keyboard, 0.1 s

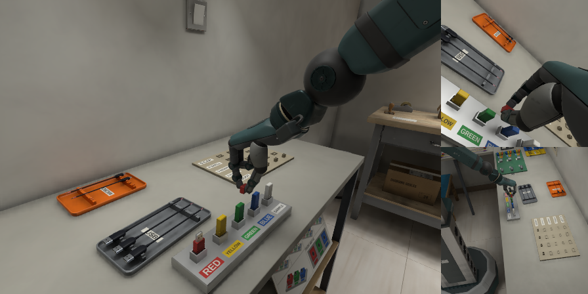R 56 225 413, -2 100 1, -72 -2 69, 0, tips 15 36 124, 16 56 125, 7 44 65. Base. Camera 328, 2 35 94, 100 -5 0

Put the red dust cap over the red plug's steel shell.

> a1 s1 B 19 0 0.0
